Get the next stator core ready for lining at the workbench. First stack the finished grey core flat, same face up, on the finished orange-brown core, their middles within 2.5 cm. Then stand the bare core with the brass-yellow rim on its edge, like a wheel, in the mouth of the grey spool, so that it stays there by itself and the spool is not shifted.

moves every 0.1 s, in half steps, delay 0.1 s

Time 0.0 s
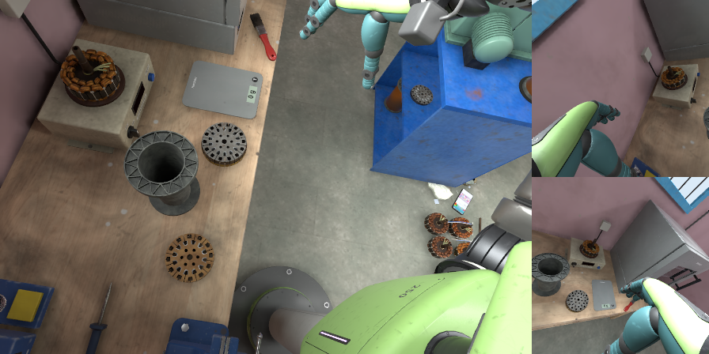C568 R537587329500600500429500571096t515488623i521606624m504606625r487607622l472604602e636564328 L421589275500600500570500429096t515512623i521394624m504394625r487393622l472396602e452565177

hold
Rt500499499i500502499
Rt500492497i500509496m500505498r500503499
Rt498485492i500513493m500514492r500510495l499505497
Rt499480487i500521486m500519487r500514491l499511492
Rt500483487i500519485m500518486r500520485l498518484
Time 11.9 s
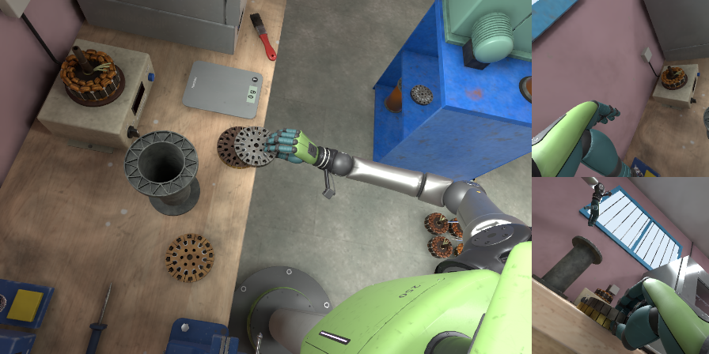C568 R528701346407534515466406504011t516533623i520559625m504559625r488558622l472556609e653679309 L421589275500600500570500429096t515512623i521394624m504394625r487393622l472396602e452565177

R492470503496500478500
R491462502495502474500
R488458501494502472500
R487450502494500469500
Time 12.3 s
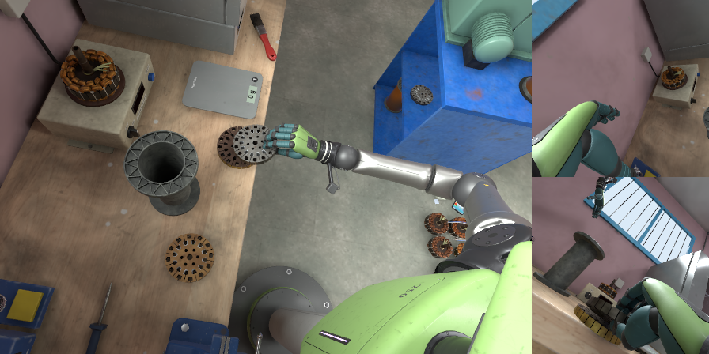C568 R527696347413547514453412507010t516533623i519559625m504558625r488556621l472556609e657673313 L421589275500600499570500429096t515512623i521394624m504394625r487393622l472396602e452565177

R484442502495500466500t504538480i500477489m501489495r500497499
R482436503495500466500
R481432502494500469500
R489436488496496471500
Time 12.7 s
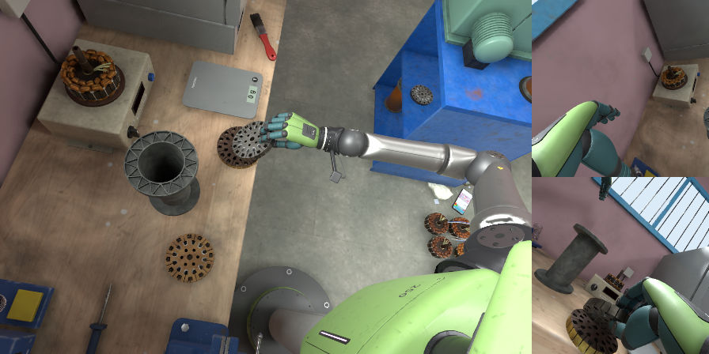C568 R524686347427567512434426510009t517533623i523557625m505557624r488555621l472556609e657660324 L421589275500600499570500429096t515512623i521394624m504394625r487393622l472396602e452565177

R497440470497492472500i496480490r500495498
R512450446498486481500
R524466419498480491500
R521482404500476497500t503537480i503476489r501498499
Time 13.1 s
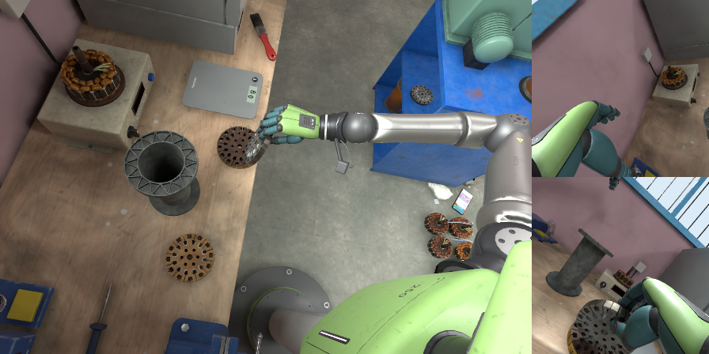C568 R523676343440580507421440509009t516533623i519558625m505556624r487555621l472556609e656639335 L421589275500600499570500429096t515512623i521394624m504394625r487393622l472396602e453565177

R503486398501474502500
R485488404500474503500
R476490415500478503500
R473490430501482502500t501537480i501475488r500499500
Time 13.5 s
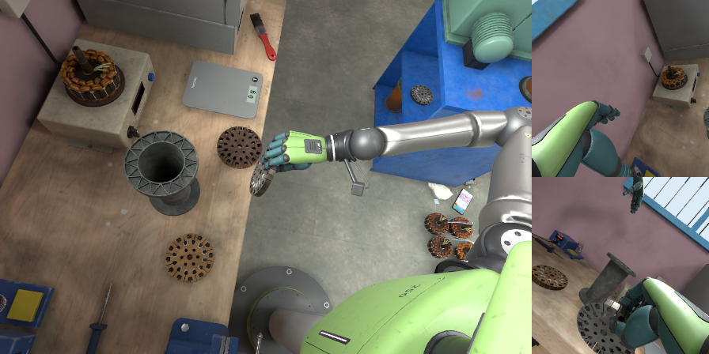C568 R525674319442581495419442493009t518534623i518559625m505556624r488553620l472556609e656635336 L421589275500600499570500429096t515512623i521394624m504394625r487393622l472396602e452565177

R476490445501486502500
R482492463498490501500
R488494474498492501500t500537480i498477489r500496499
R485492474500492500500
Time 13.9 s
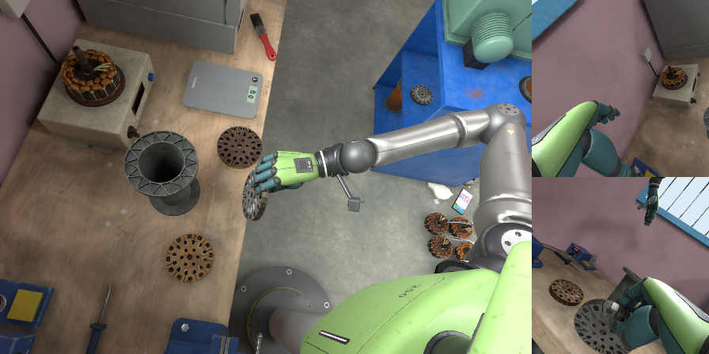C568 R520673307443581489420442485009t517534623i522558625m505557625r488555621l472556609e648638339 L421589275500600499570500429096t515512623i521394624m504394625r487393622l472396602e452565177

R479492466501490502500
R468492451500486503500i496479490r501493497
R457492440498484501500
R444492432498480501500
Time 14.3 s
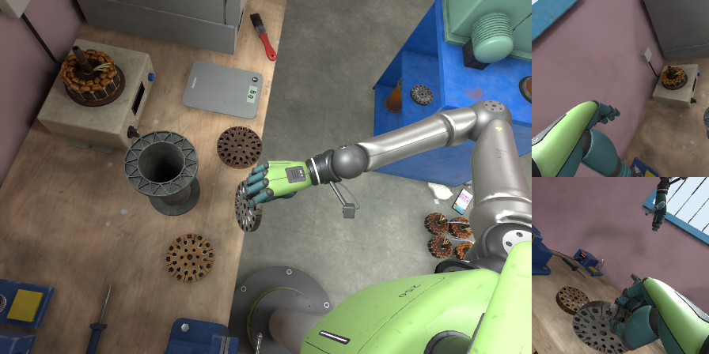C568 R515673299444581485422442478009t516533623i523557625m505557625r487556622l472556609e640640342 L421589275500600499570500429096t515512623i521394624m504394625r487393622l472396602e452565177

R436492431500478503500i500477488r501495498
R436492438501478502500
R443492450500482500500
R452492466500486500500
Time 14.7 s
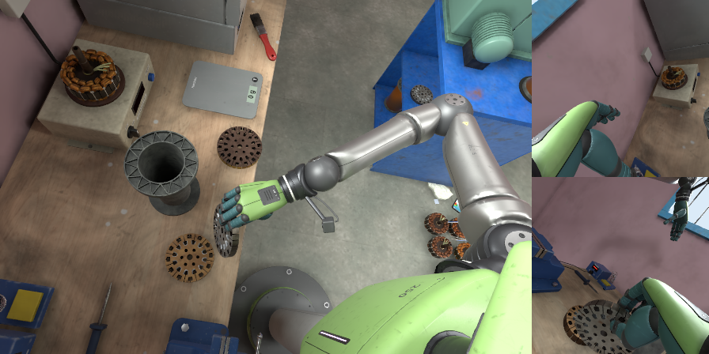C568 R504672286446581477426441468009t516533623i520558625m505556624r488554621l472556609e620641346 L421589275500600499570500429096t515512623i521394624m504394625r487393622l472396602e453565177

R466492478500490503500i499478489r500495498
R475492486500494503500
R475494486498494501500
R464494482500492500500i501477489e443462500
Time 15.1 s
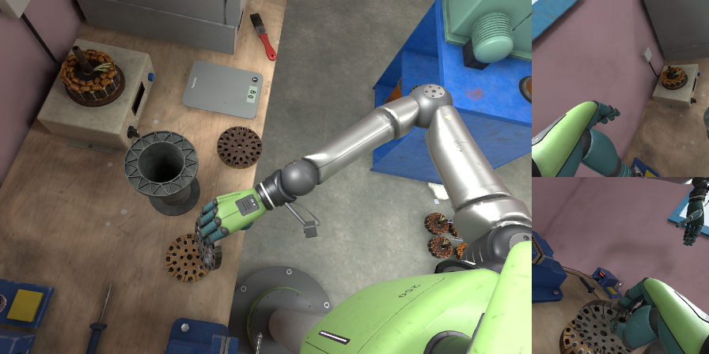C568 R494672278449581472429442461009t516533623i518558625m505556624r487554622l472556609e607637347 L421589275500600499570500429096t515512623i521394624m504394625r487393622l472396602e452565177

R452494476501488502500e423446498
R445496474500486503500
R449498476498488501500i498479490m500491496
R464502482500492500500
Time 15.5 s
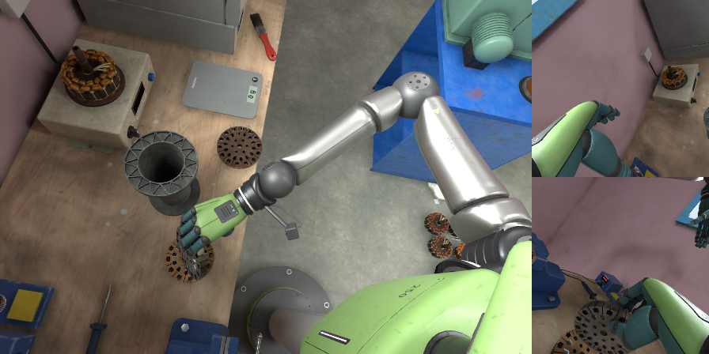C568 R484672273451581467433441455009t515533623i523557625m505557624r487555622l472556609e592627346 L421589275500600499570500429096t515512623i521394624m504394625r487393622l472396602e453565177

R484508492501496502500
R499508498
hold
hold
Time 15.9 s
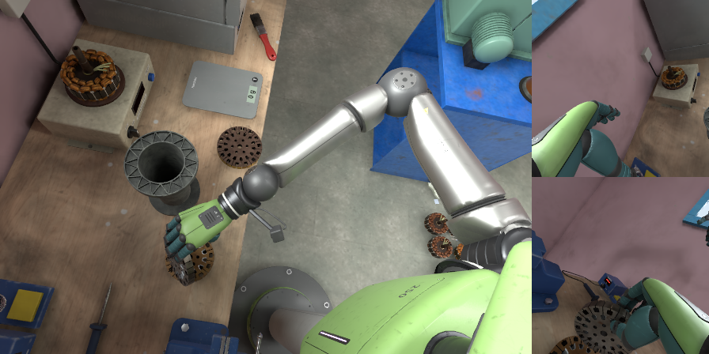C568 R479674271453581466435442452009t515533623i521558625m505557625r487555622l472556609e584624344 L421589275500600499570500429096t515512623i521394624m504394625r487393622l472396602e452565177

Ri499478489r501493497
hold
R501502502
R504514502
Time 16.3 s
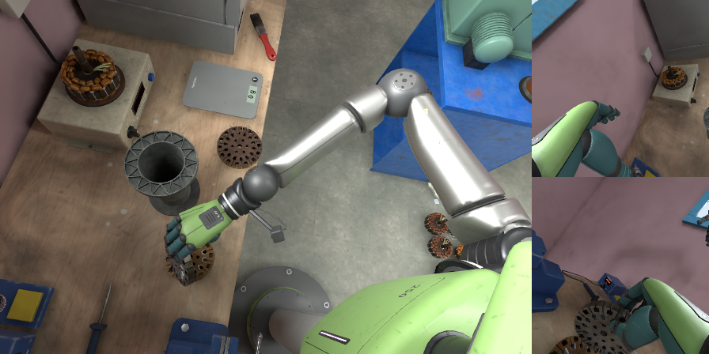C568 R479674271452581466435441452009t515533623i520558625m505557625r487555622l472556609e584624344 L421589275500600500570500429096t515512623i521394624m504394625r487393622l472396602e452565177

R510520507
R522516516
R530516520
R530520523
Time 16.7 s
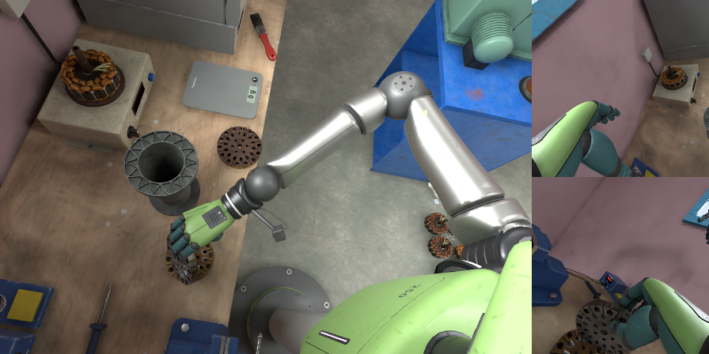C568 R481678272452581466435441452009t515533623i520558625m505556625r487554622l472556609e586627345 L421589275500600500570500429096t515512623i521394624m504394625r487393622l472396602e452565177

R528526521
R527528520t503539479m500493497r501496499
R526530518i500481491
R522528516
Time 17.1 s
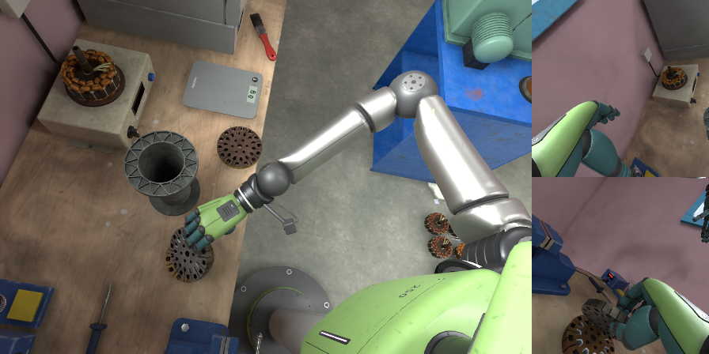C568 R488683277452580465435440452009t515531624i520555623m505555624r487553621l472556609e593628347 L421589275500600500570500429096t515512623i521394624m504394625r487393622l472396602e452565177

R518528514500500497500t502534484i501485494m500496498r500499500
R516528511t500526490i504486495m500496499r500501500
R514530509t500513496i502493498m500497499
R510530507t499500500i497499499m500498499l500501500
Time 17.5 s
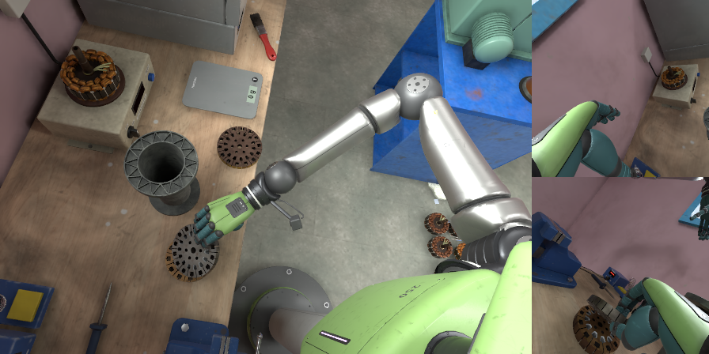C568 R492688279450579464436439453012t515531624i519558624m504558625r487555622l472556609e597630347 L421589275500600500570500429096t515512623i521394624m504394625r487393622l472396602e452565177

R508530507t500500499i496500499m500499499r500498499l500502500
R505526504i498501500r500499499
R505520504t500506499i499501500m500500499r500501500l500502500
R505520504t500506499i499503500m500502500r500503500l500504500
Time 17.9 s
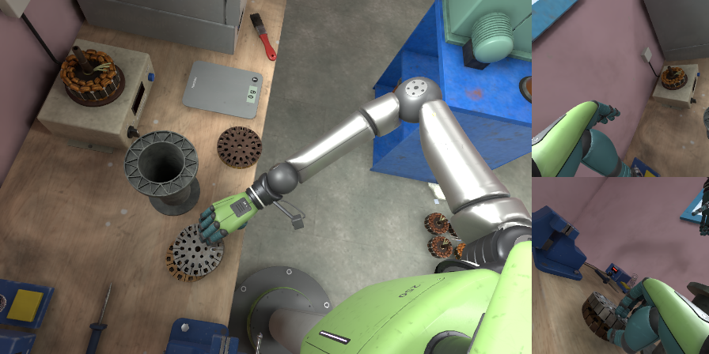C568 R494694281451580465435440453024t514520625i516558623m504560625r487555621l472558609e598632347 L421589275500600500570500429096t515512623i521394624m504394625r487393622l472396602e452565177

R505522504502500496500t501504499i500510501m500509500r500513500l498512500
R504522502t501510498i502508501m500507500r500513500l500508500
R495514496504500495500t501506498i502510501m500509500r501512500l500510500
R484510489509500488500t501504499i503507501r500508500l501506500
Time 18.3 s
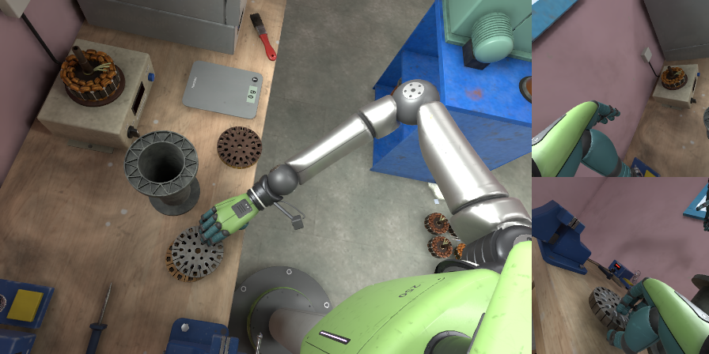C568 R495698282453581465435441452031t515521624i517566624m504567625r487565621l471567609e598634347 L421589275500600500570500429096t515512623i521394624m504394625r487393622l472396602e452565177

R476504481511500484500t501498500i503508501m500506501r500507500l501510500
R473504478512500483500t500498500i503507501m500507501r500507500l501508500
R472504479512500483500t500497500i502507500m500507501r500506500l501507500
R473504480512500483500t500499500m500509501r500505500l500505500
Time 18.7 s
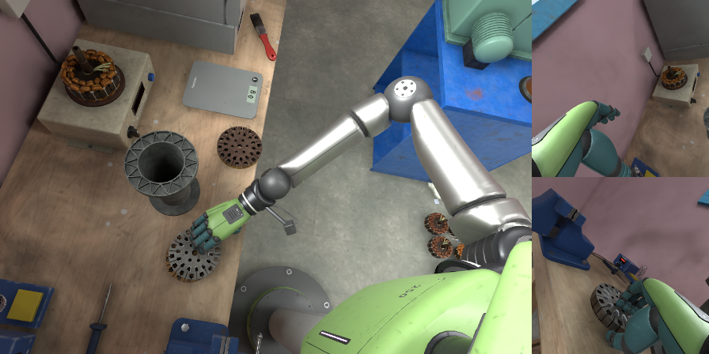C568 R491700279460587471430451449043t515517624i520575626m504574624r487575622l472577609e590630345 L421589275500600499570500429096t515512623i521394624m504394625r487393622l472396602e452565177

R477504482509500486500t500498500i500505500m500508501r500505500l500505500
R483504488507500490500t500494500i500509500m500512501r500509500l500509500
Rt500491500i500512500m501514500r500510500
R496504498t500492500i500512500m501512500r500508500
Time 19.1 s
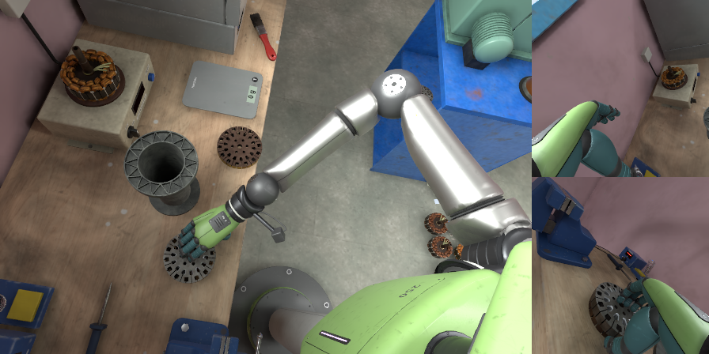C568 R487700276469592477426461445059t515509624i521582625m504585625r488582622l472584610e580623343 L421589275500600499570500429096t515512623i521394624m504394625r487393622l472396602e453565177

Rt500492500i500504500m500502500l500503499
Ri500499500m500496500
Rt500492499i500498500r500502500l500504499
R504500502502500499500
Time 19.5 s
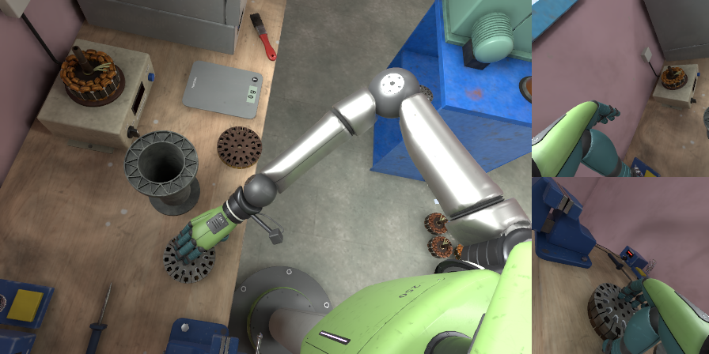C568 R486699276470593478425463445072t515505625i521591625m504593625r487590622l472590609e578622342 L421589275500600500570500429096t515512623i521394624m504394625r487393622l472396602e452565177

R508488504t500492499
R513468510502500496500t500491499i500504500m500503500r500504500l500503499
R519450516504502495500t500500501i500502500m500501500r500502500l500502499
R537450522504508492500t500498501i500506500m500507500r500507500l500506497
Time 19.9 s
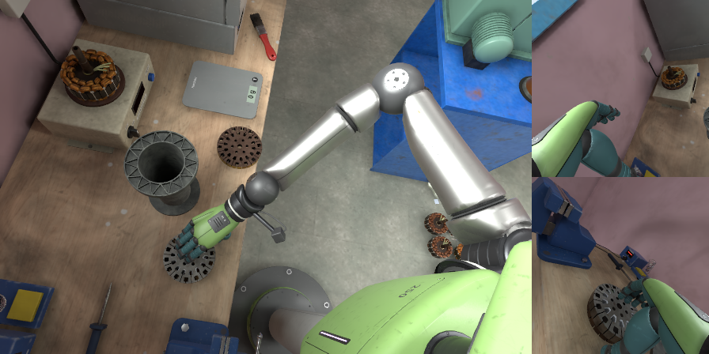C568 R488696277471594479425465445079t515497624i521591626m504591625r487592622l473592608e579617343 L421589275500600500570500429096t515512623i521394624m504394625r487393622l472396602e452565177

R564460535506516491500t500501501m500502500r500502500l500503499
R582476549506522488500t500497500i500506500m500507500r500506500l499506497
R586490555508526487500t500495500i500504500m500503500r500505500l500503499
R578498564508528487500i500505500m500507500r500507500l500505498
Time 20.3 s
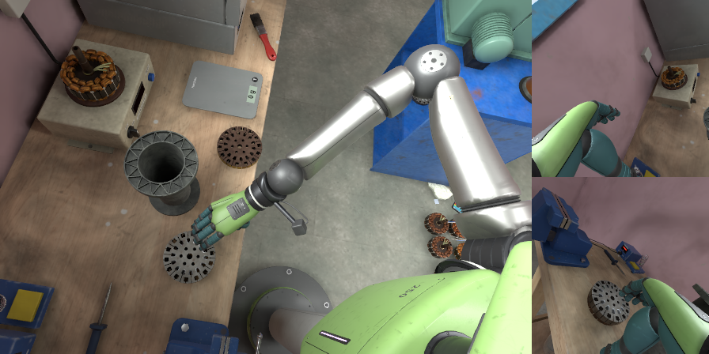C568 R500688285476596486417472452086t515496624i521598626m504596625r487597622l472598606e593610347 L421589275500600500570500429096t515512623i521394624m504394625r487393622l472396602e452565177

R567500572505528486500t500496499i500503499r500505499l500506497
R551500574505524486500t500497499i500504499m500506500r500505500l500504498
R536500568504522489500t500494498i500506498m500505499r500503499
R522500556503516490500t500496499i500504499m500504499r500504500l500502499
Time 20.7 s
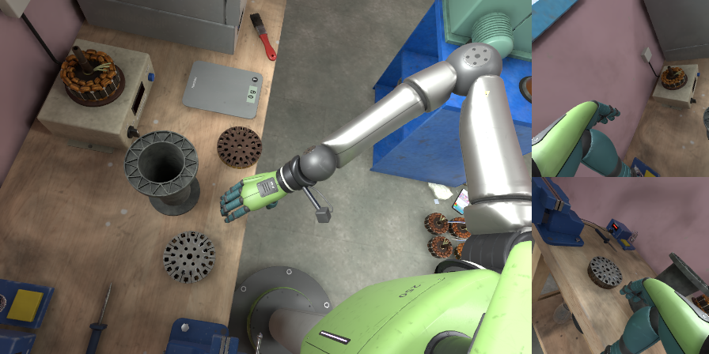C568 R515688300483598494407482469096t515490623i521603625m504603626r487604621l472604603e613608349 L421589275500600500570500429096t515512623i521394624m504394625r487393622l472396602e452565177

R513500540501512494500t500494497i500505497m500505498r500503498l500504497
R507500532502508496500t500498499i500502499m500503499r500503499l500503498
R507500532502508496500t500496497i500505497m500505498r500505498
R507500542501512494500i500507496m500504498r500505498l499506496
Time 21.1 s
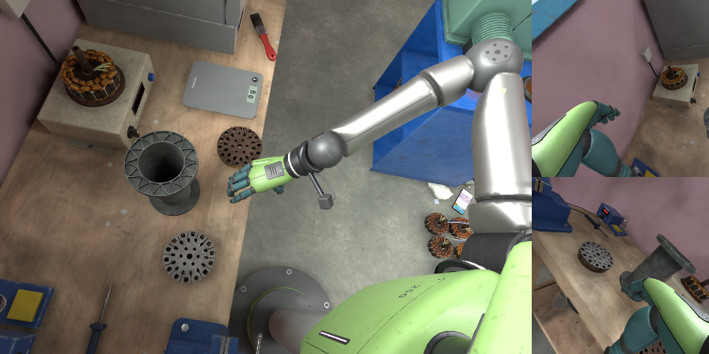C568 R519688310487599497403487478096t515483621i521607624m504609624r487609620l472605601e618604348 L421589275500600500570500429096t515512623i521394624m504394625r487393622l472396602e452565177

R505500556501516492500t500494497i500509495m500506496r500506496l500507495
R500500570502520489500t500500501i500505497m500501499r500501499l500503498
R490498580502524489500t500497499i500508496m500502499r500502499l500502498
R482498576502522489500t500501500i500502498m500499501r500499501l500499500
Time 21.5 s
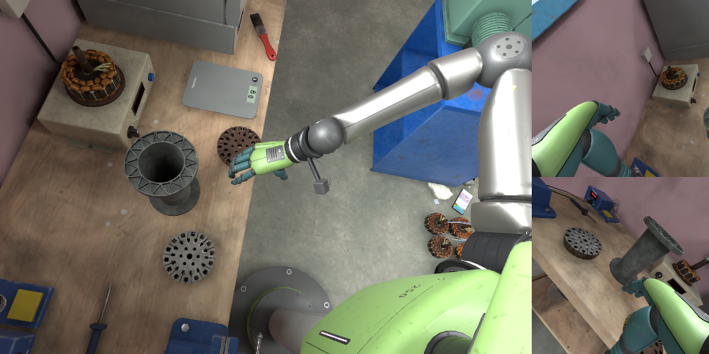C568 R520688322493600499401493489096t515480620i521611622m504614621r487614617l472611597e618599347 L421589275500600500570500429096t515512623i521394624m504394625r487393622l472396602e452565177

R477500560501518492500t500498498i500507496m500502499r500502499l500502499
R478500541501512494500l499504497
R482500526499508496500t500496497i500506495m500504497r500504497l499502498
R479498526501508494500t500498499i500507496m500502499r500502498l500503497
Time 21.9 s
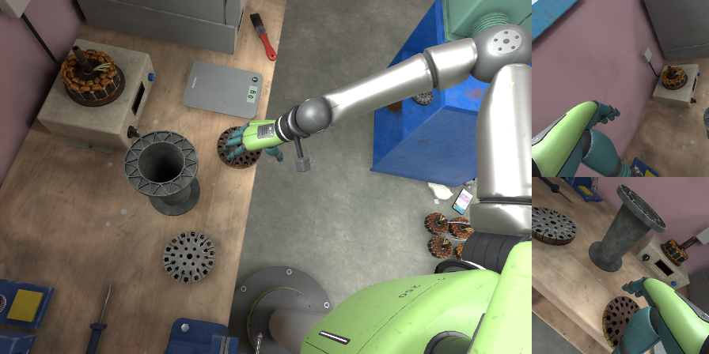C568 R516688335499600500400499503096t515479619i521613621m504615621r487615617l472611597e613596347 L421589275500600499570500429096t515512623i521394624m504394625r487393622l472396602e453565177

R472500533501510494500t502495496i500505495m500504497r500504497l500504497e477512502
R469506538501512494500t497497498i500503497l500505496e475522504
R470512543501514494500t497492495i500506494m500508494r500508494l499508493
R476514531499510496500t500489491i500511490m500512490r501511491l498507492
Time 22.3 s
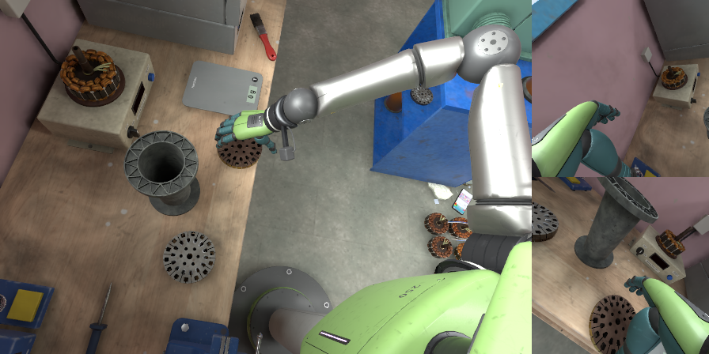C568 R511688342503600500401503510096t516475616i521619616m504619618r487619614l472616593e607598347 L421589275500600499570500429096t515512623i521394624m504394625r487393622l472396602e452565177

R488516514499506498500i500510492r501508493
R498512504t502495494m500506495r500506495l499504495
R501506502
hold
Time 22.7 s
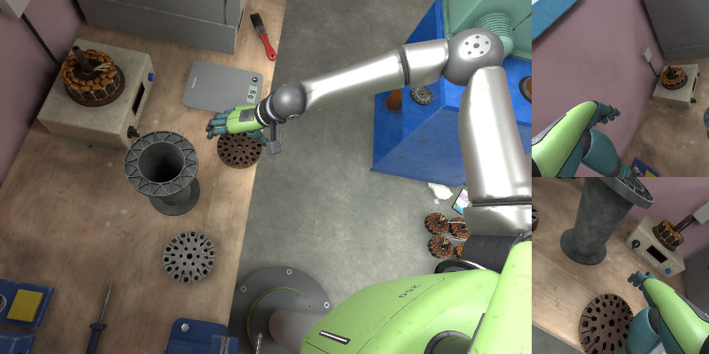C568 R508691346505600499401506516096t515464607i521629607m504630608r488629606l471621589e603600347 L421589275500600499570500429096t515512623i521394624m504394625r487393622l472396602e452565177

Rl499504496
hold
R502506499l499503496
R503516500
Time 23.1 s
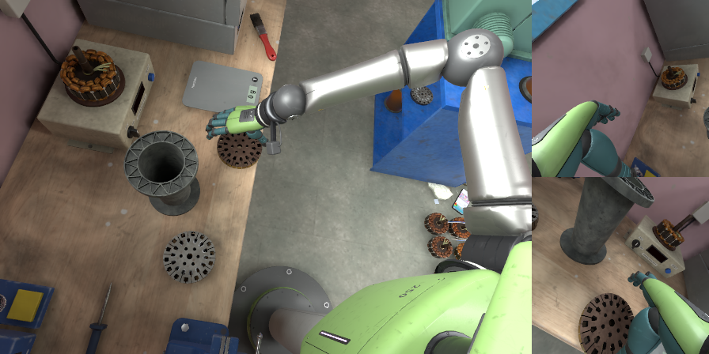C568 R508691346505600499401505515096t515464606i521630607m504631608r487631605l470624585e603600347 L421589275500600500570500429096t515512623i521394624m504394625r487393622l472396602e452565177

R504530502
R505542504
R504546502
R503546500
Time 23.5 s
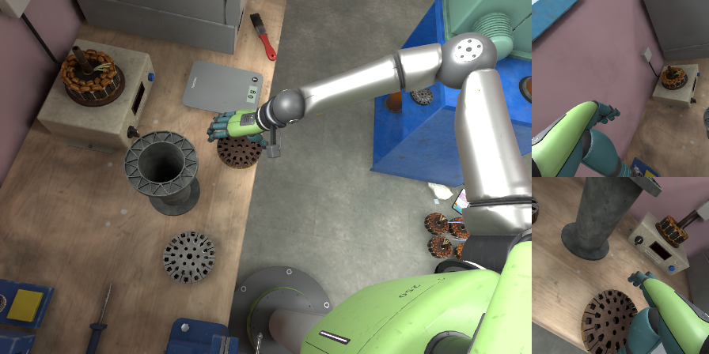C568 R509697346505600499401505515096t515464606i521630607m504631608r487631605l469625583e603604348 L421589275500600500570500429096t515512623i521394624m504394625r487393622l472396602e452565177

R500538500
R500528500
R504518499
R512508499
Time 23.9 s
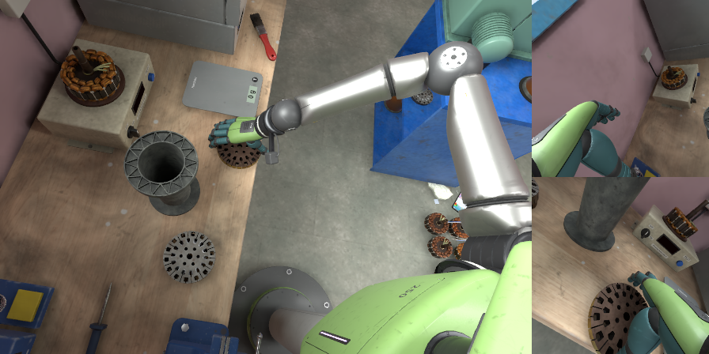C568 R509705346505600499401505515096t515464606i521630607m504631608r487631605l469625583e601609348 L421589275500600500570500429096t515512623i521394624m504394625r487393622l472396602e452565177

R523502498
R534500495
R541502494e534492502
R545500494i500498501m500497501
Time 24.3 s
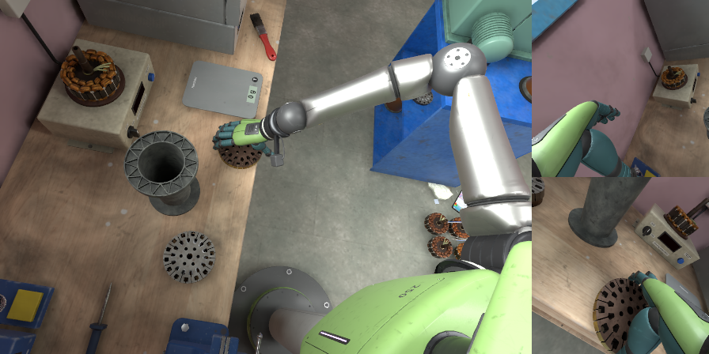C568 R513706346505600499401505515096t515464606i521632606m504633607r487631604l469625583e605610349 L421589275500600500570500429096t515512623i521394624m504394625r487393622l472396602e452565177

R539500496
R529502496500500500500i500497501m500496501r501499500
R518502497
Ri499497502
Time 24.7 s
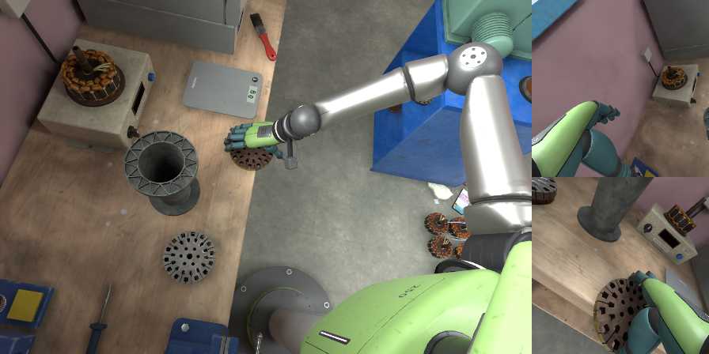C568 R520706344505600499401505515096t515464606i521631606m504632607r487631604l469625583e612609349 L421589275500600500570500429096t515512623i521394624m504394625r487393622l472396602e452565177

Rm499496502
R503500500
hold
R503500500501500502500
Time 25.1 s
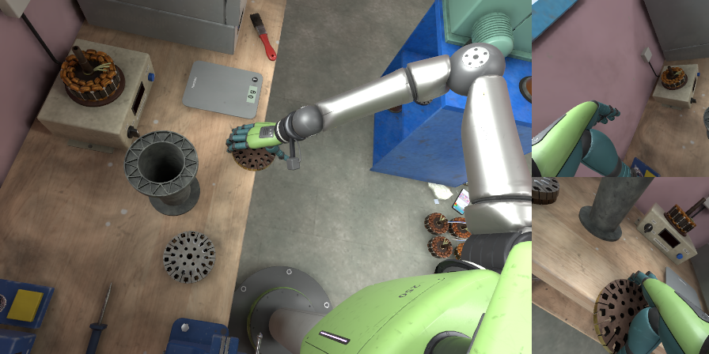C568 R521707344505600499401505515096t515464606i521629607m504631608r488631604l469625583e613609349 L421589275500600500570500429096t515512623i521394624m504394625r487393622l472396602e452565177

R503500500502500506500i500499501
R503498500501500512500
R503496500502500516500i500500501m500498501r500500501l500500501
R503496500502500523500t500502501i500499500m501499500r500495505l501496505
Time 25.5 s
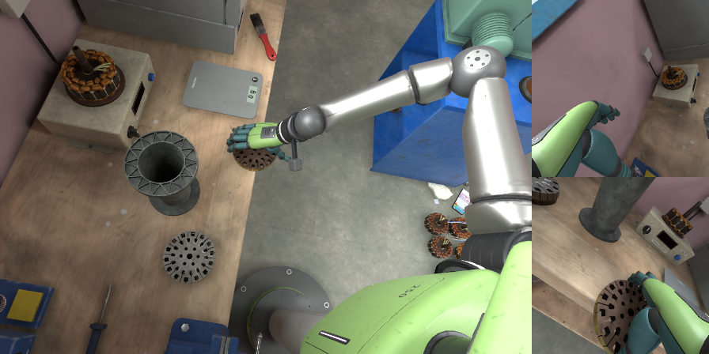C568 R521706344501600500401501515096t515464606i521629608m503630608r488631604l469625583e616611349 L421589275500600500570500429096t515512623i521394624m504394625r487393622l472396602e452565177

R504498499504500529500t500506505i500497502m501498501r500494505l502495506
R510498500505500534500t500515509i500492504m500496502r499494505
R513498500505500536500t501526514i500486507m500492504
R516500501505500536500t500499501i500498503m500497504r500496504l501496504
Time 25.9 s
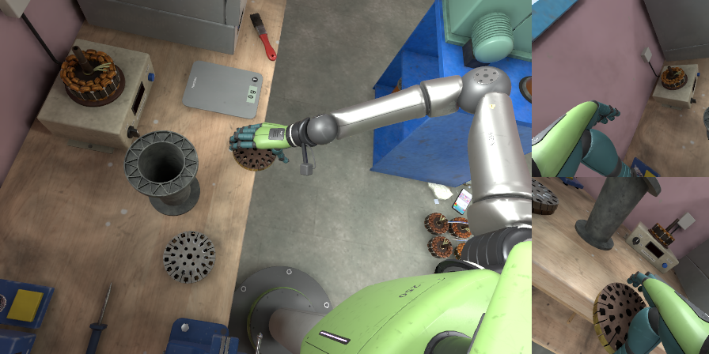C568 R522706344481598503403481514096t515470611i521625610m504628609r488625609l471619590e630624348 L421589275500600500570500429096t515512623i521394624m504394625r487393622l472396602e452565177

R514502499506500535500t500496500i500497505m500494507r500495504l501496504e580602453
R513502500505500534500t499484491i500497505m500492508r500490507l500495505e571604442
R514502502504500532500t500490493i500491507m500489509r500494504l500495504e560598437
R514504502505500534500t500506503i500496502m500499500l500497502
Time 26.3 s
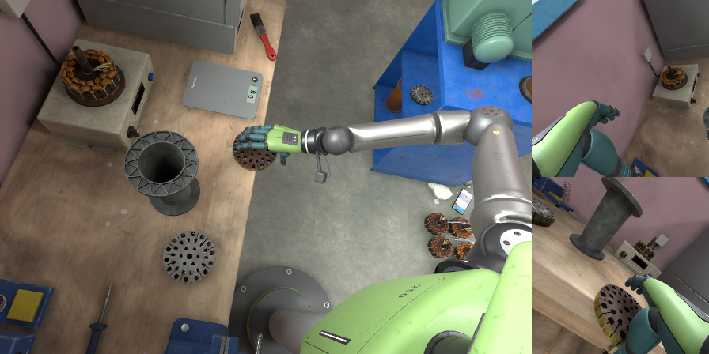C568 R524705344456590506411456513096t515473614i521619616m504620617r487619614l472615594e646644338 L421589275500600500570500429096t515512623i521394624m504394625r487393622l472396602e452565177

R514504502506500535500t500502501i500499500m500499500r500499501
R513504500505500534500t500506504i500494503m500495503r500493504l500495503
R511504502505500534500t500506504i500489506m500489507r500488505l500491507
R508504501505500534500t500510506m500489506r500487504l500489508e510554450
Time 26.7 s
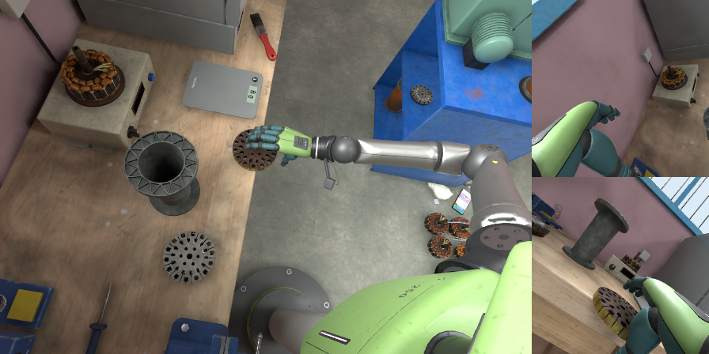C568 R526705345436576510425435511096t515472614i521614619m504615620r487614618l472611597e655662324 L421589275500600500570500429096t515512623i521394624m504394625r487393622l472396602e452565177

R506504501504500529500t500511506i500488503m500488502r500489502l500490506e502540463
R503502500503502528500t500511505i500490501m500488500r500489500l500493504e497532472
R503502500503502528500t500509504i500489500m500489500r500488500l500492504
R504504499505500526500t500510503i500488500m500488500r500488500l500491503
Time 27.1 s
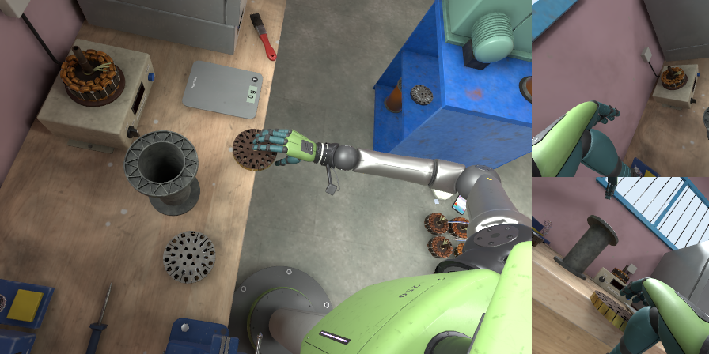C568 R527705345421560512441420509096t515484621i521598625m504600625r488599622l472597606e656671316 L421589275500600500570500429096t515512623i521394624m504394625r487393622l472396602e452565177

R503504500504500525500t500510502i500488500m500488500r500488500l500489503
R501502502502500523500i500488500m500488500r500488500
R501502502503500520500t500510500i500495500m500489500r500495500l500495500
R501502502502500516500t500512500i500493500m500493500r500494500l500493500
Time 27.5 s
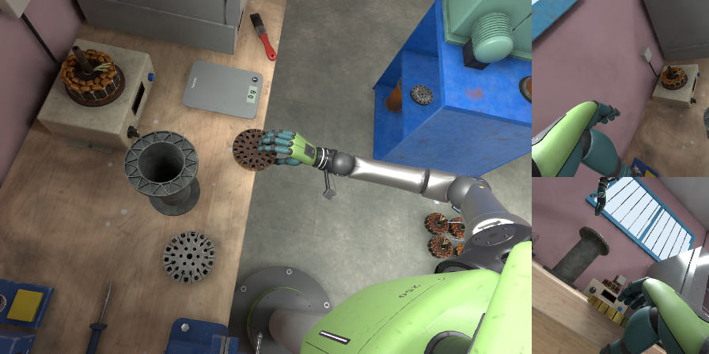C568 R528705346411543514458410507073t515496624i521584625m504585625r488583621l472586610e654677311 L421589275500600500570500429096t515512623i521394624m504394625r487393622l472396602e452565177

R500502500501500512500t500511500i500490500m500491500r500490500l500489500
R500502500502500506500t500511500i500488500m500490500r500489500l500489500
R500500500t500511500i500495500m500495500r500495500l500496500
Rt500511500i500496500m500495500r500497500l500497500
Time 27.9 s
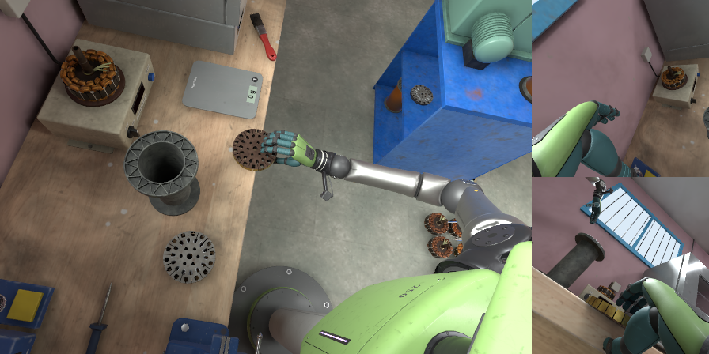C568 R528705346407534514466406505050t515509625i521573625m504574625r488573622l472575610e651680310 L421589275500600500570500429096t515512623i521394624m504394625r487393622l472396602e452565177

Rt500505500i500497500m500496500r500497500l500497500
Rt500505500i500495500m500495500r500495500l500495500
Rt500505500i500495500m500495500r500495500l500495500
Rt500506500i500495500m500495500r500495500l500494500
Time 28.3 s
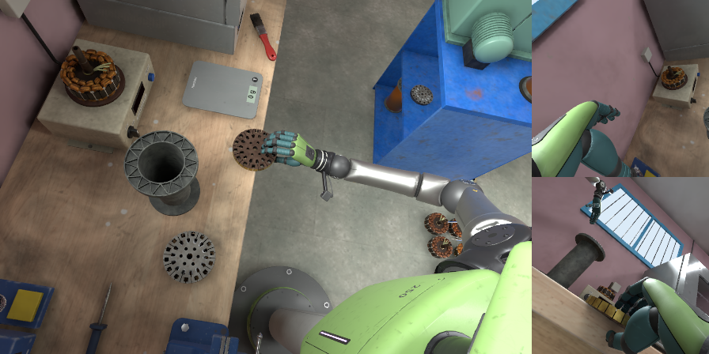C568 R528705346407534514466406505035t515518625i521568625m504568625r488569622l472571610e651680310 L421589275500600500570500429096t515512623i521394624m504394625r487393622l472396602e452565177

Rt500506500i500495500m500495500r500495500l501494500
Rt500506500i500495500m500495500r500495500l501494500
Rt500506500i500495500m500495500r500495500l500494500
Rt500506500i501500500m499500500r500495500l500494500
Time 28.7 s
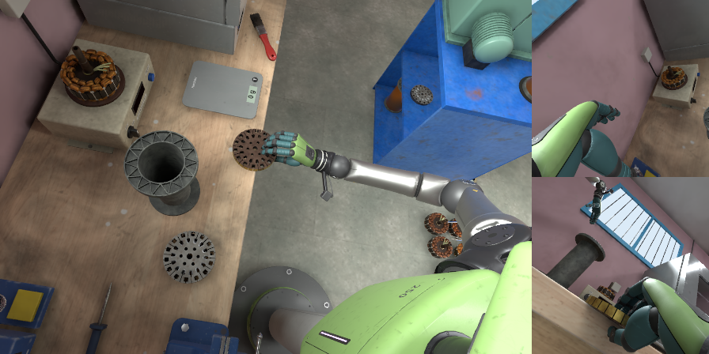C568 R528705346407534514466406505022t515525625i521563626m504563626r488562622l473563610e652680310 L421589275500600500570500429096t515512623i521394624m504394625r487393622l472396602e452565177

Rt500506500m500501500r500495500l500494500
Rt500506499m500501499r500499500l500494500
Rt500506500l500495500
Rt501514495i499491497m500495498r500496499l500502499
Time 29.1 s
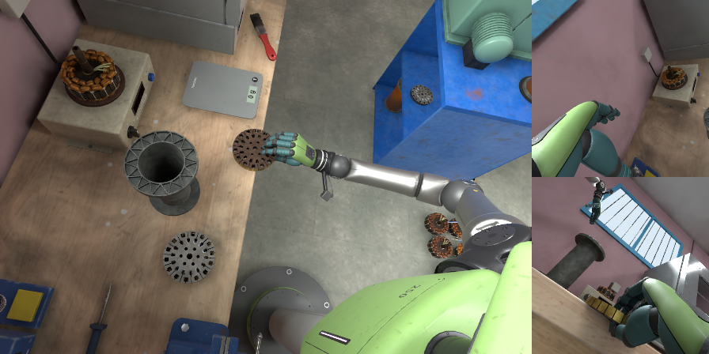C568 R528705346407534515466406505016t515532625i521563626m504563626r487559622l472556610e652680310 L421589275500600500570500429096t515512623i521394624m504394625r487393622l472396602e452565177

Rt503529487i499482493m500490496r501494498
Rt506542476i498475489m501486494r501492497l500503499
Rr501491496l500499500
Rt505540478r501492497l500499500
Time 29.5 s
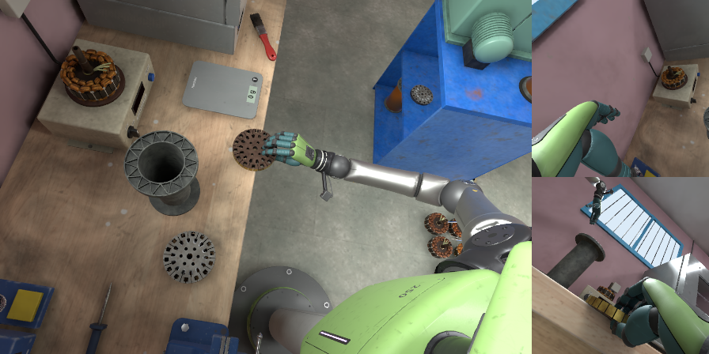C568 R528705346407534515466406504011t516535624i523560625m504561625r488559622l472558609e651680310 L421589275500600500570500429096t515512623i521394624m504394625r487393622l472396602e452565177

Rt504540477m500489495
Rr501494498
hold
hold
